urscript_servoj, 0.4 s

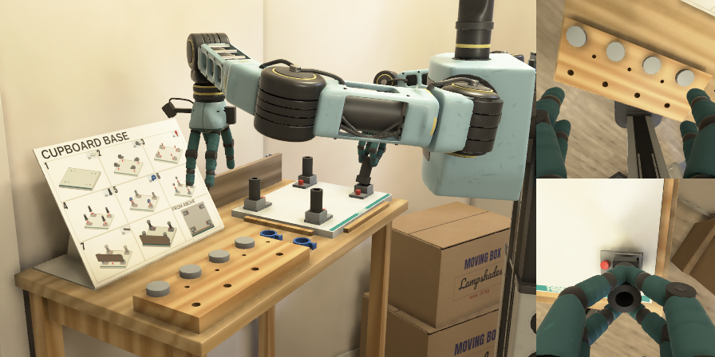R joints 88 127 -96 118 -85 73 -83, 265 -528 86, 18 10 -98, -29 -94 -15, 0, tips 20 -3 130, 19 5 131, -19 6 131, -19 -8 131. L joints 97 31 -85 85 -85 99 -35, 513 122 208, 0 0 -100, 0 -100 0, 112, tips 19 66 131, 19 -66 131, -19 -66 131, -19 66 131. Torso joints 736. Base. Camera 147 1212 512, 22 -94 -27, -97 -23 0
servoj([1.5378, 2.2087, -1.6815, 2.0512, -1.4892, 1.2730, -1.4410]) # right
rq_move(255) # right
set_thumb([0.020, -0.003, 0.130]) # right
set_index([0.019, 0.005, 0.131]) # right
set_middle([-0.019, 0.006, 0.131]) # right
set_ring([-0.019, -0.008, 0.131]) # right
servoj([1.6956, 0.5400, -1.4773, 1.4889, -1.4759, 1.7361, -0.6089]) # left
rq_move(0) # left
set_thumb([0.019, 0.066, 0.131]) # left
set_index([0.019, -0.066, 0.131]) # left
set_middle([-0.019, -0.066, 0.131]) # left
set_ring([-0.019, 0.066, 0.131]) # left
set_torso([0.736])
set_base([0.000, 0.000, 0.0000])

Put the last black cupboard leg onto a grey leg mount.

servoj([1.5283, 2.2104, -1.6930, 2.0463, -1.4958, 1.2624, -1.4544]) # right
set_thumb([0.018, 0.007, 0.125]) # right
set_index([0.019, -0.013, 0.121]) # right
set_middle([-0.019, -0.012, 0.121]) # right
set_ring([-0.019, 0.011, 0.122]) # right
set_base([0.000, 0.000, 0.0001])
